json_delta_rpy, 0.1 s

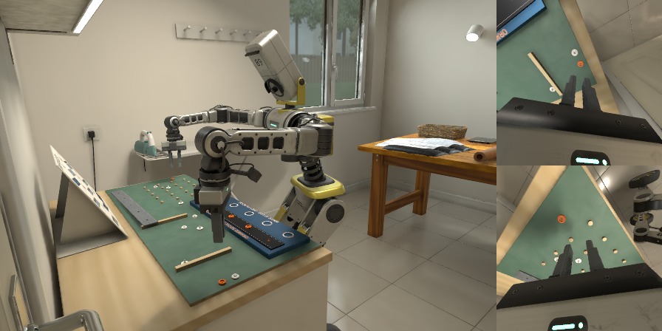R 529 -278 891, 2 13 -99, -99 16 0, 27. L 435 590 931, 0 0 -100, 32 95 0, 14. Base. Camera 503 1207 1245, -21 -94 -25, -97 23 -4

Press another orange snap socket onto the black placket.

{"right": {"position": {"x": 4.9, "y": -12.7, "z": -10.9}}}
